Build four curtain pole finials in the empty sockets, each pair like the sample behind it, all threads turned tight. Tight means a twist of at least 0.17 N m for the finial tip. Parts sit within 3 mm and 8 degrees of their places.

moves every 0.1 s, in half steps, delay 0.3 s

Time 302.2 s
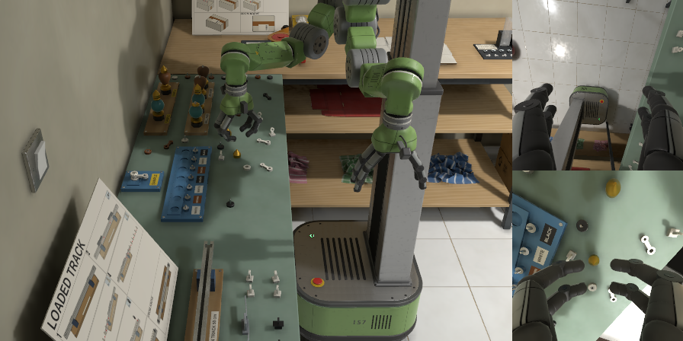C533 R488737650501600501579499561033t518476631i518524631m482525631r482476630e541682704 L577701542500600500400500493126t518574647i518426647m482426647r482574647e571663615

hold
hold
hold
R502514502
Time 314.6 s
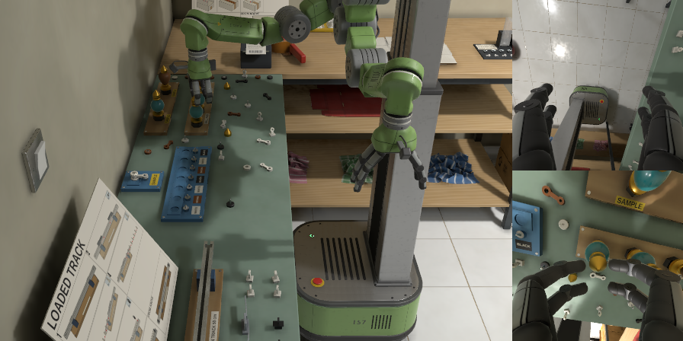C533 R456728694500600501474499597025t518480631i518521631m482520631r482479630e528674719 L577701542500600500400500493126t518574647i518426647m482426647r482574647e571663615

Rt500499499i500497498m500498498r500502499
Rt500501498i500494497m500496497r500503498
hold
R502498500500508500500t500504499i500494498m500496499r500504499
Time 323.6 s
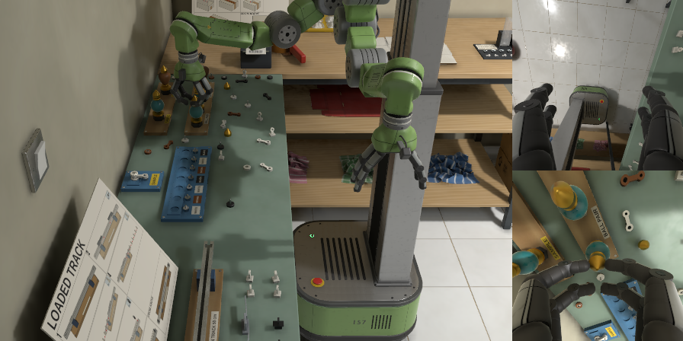C533 R449728689501600500580499440018t518483631i518517631m482512630r482488630e520677716 L577701542500600500400500493126t518574647i518426647m482426647r482574647e571663615

R500500522500624500500i500492497m500497499
R506500522500624500500t500504498i500493497r500501499
R510500520500626502500m500500501
R514500518500626500500t500503499i500494498m500502501r500498501
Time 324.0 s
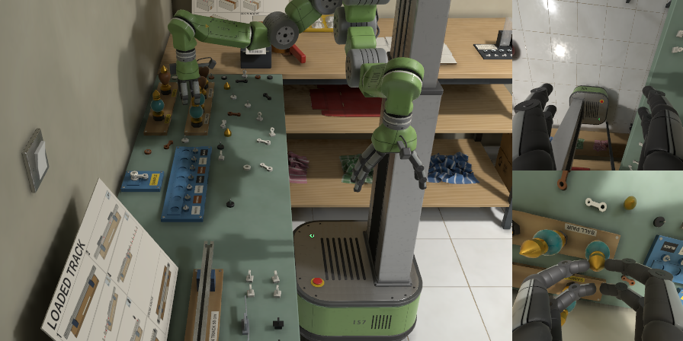C533 R447728693501600500502499400018t518483631i518517631m482509628r482491628e519678717 L577701542500600500400500493126t518574647i518426647m482426647r482574647e571663615

R516502516500624500500i500495498
R520502512500624500500t500502499i500496498m500503501r500497502
R520502508500616500500i500497499m500502501r500498501
R514502504500574500500t500501500i500499500m500499500r500501500
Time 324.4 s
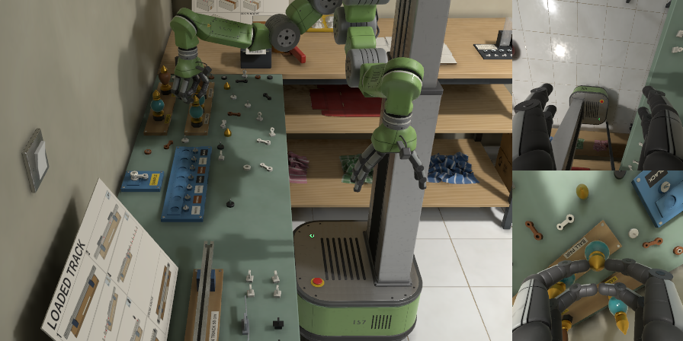C533 R449728697500600499423499436018t518483631i518516631m482509629r482491628e522681719 L577701542500600500400500493126t518574647i518426647m482426647r482574647e571663615

R506502502500530500500t500499500i500500501m500499499r500501499
Rt500498500i500501500m500500499r500500499
Rt500497500i500502500m500502499r500498499
Rt500497500i500504500m500503500r500497500
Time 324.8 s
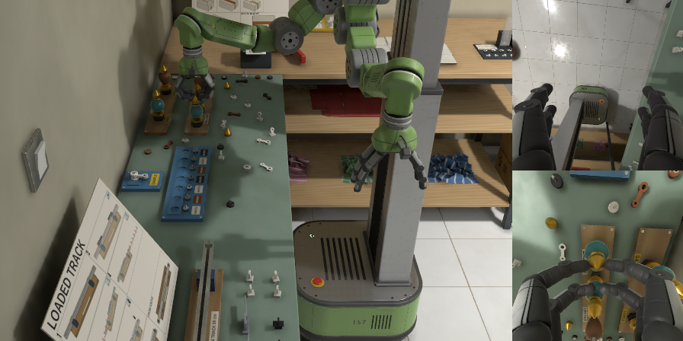C533 R451728698499600500400499497018t518483631i518517631m482510629r482490629e524683720 L577701542500600500400500493126t518574647i518426647m482426647r482574647e571663615

Rt500495500i500507501m500508501r500492501
Ri500508500m500510502r500490502
Rt500498500i500504500m500509502
Ri500500499m500506501r500494501
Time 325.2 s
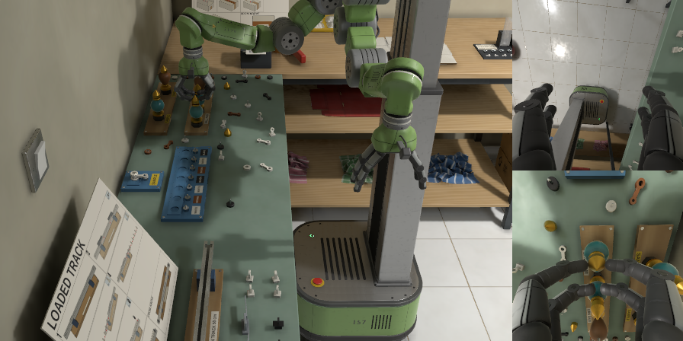C533 R451728698499600500400499498024t518480631i518519631m482512628r482488628e524683720 L577701542500600500400500493126t518574647i518426647m482426647r482574647e571663615

Rt500501500
R502498502
R500498502500492500500
R494498500500450500500
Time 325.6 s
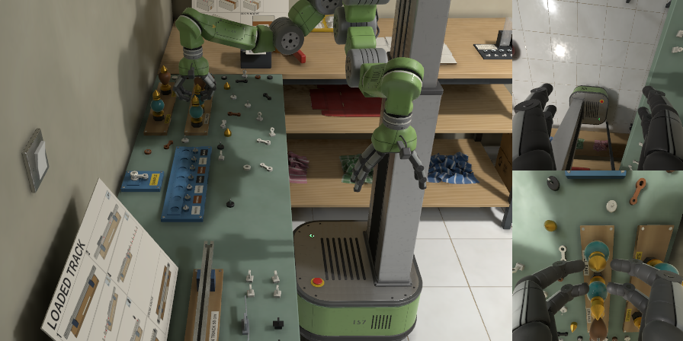C533 R452728698499600500400499498031t518477631i518524631m482521630r482479630e524683720 L577701542500600500400500493126t518574647i518426647m482426647r482574647e571663615

R488498496500404500500
R484498492500380500500
R486498490500376500500
R490498488500376500500
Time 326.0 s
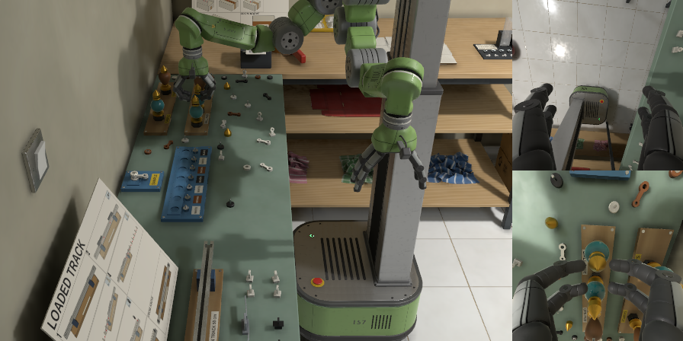C533 R451728697500600500403500474030t518477631i518523630m482522630r482478630e522682719 L577701542500600500400500493126t518574647i518426647m482426647r482574647e571663615

R494498486498376500500
R496498484498376502500
R500498484498376502500
R506500484500374500500
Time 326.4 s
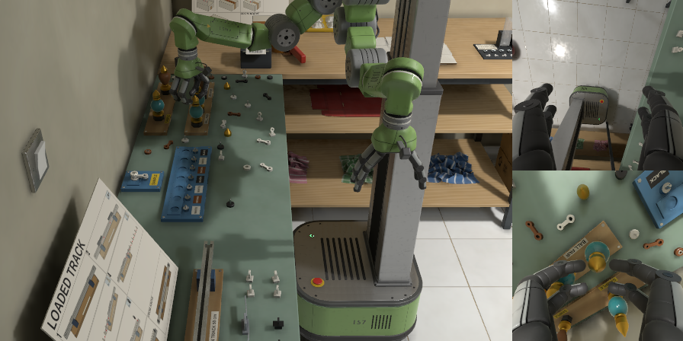C533 R448728695500600500459500409029t518477631i518523630m482522630r482478630e520679718 L577701542500600500400500493126t518574647i518426647m482426647r482574647e571663615

R510498484500376500500
R514500486500376500500
R516498490500376500500
R520498494500376500500
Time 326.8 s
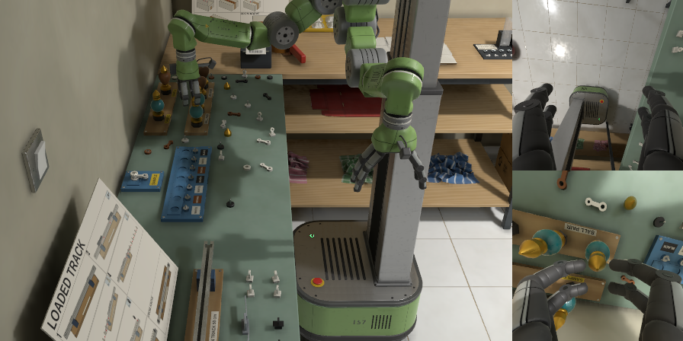C533 R448728691501600499546499411029t518477631i518523630m482522630r482478630e520677716 L577701542500600500400500493126t518574647i518426647m482426647r482574647e571663615

R520498496500376500500
R522500502500374500500
R520500506498374500500
R518498510498376500500
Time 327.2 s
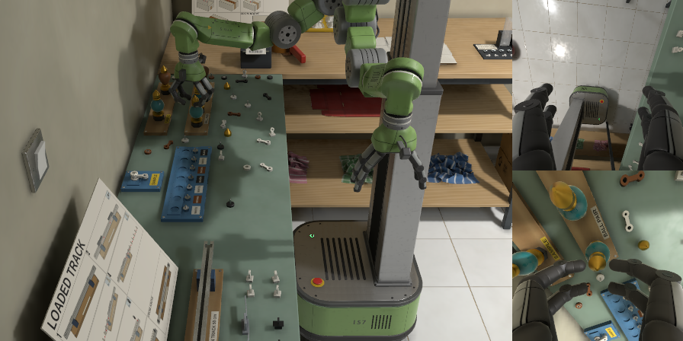C533 R451728689501600500598499481029t518477631i518523630m482522630r482478630e522677715 L577701542500600500400500493126t518574647i518426647m482426647r482574647e571663615

R516498514500376500500
R514498516500376500500
R510500518500376500500
R506500520500376500500
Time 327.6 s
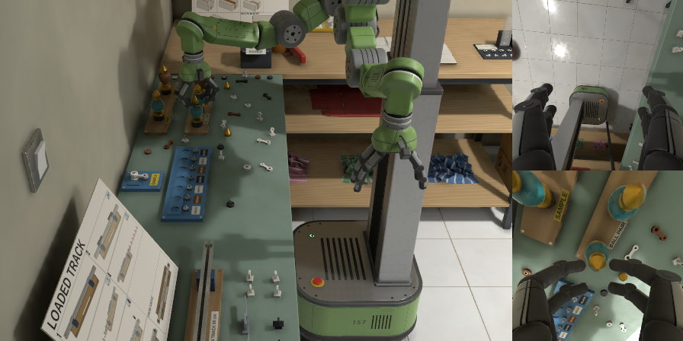C533 R454728690501600500576499565029t518477631i518523630m482522630r482478630e526676717 L577701542500600500400500493126t518574647i518426647m482426647r482574647e571663615

R504500520500384500500
R502498512500424500500
R502498506500470500500
hold
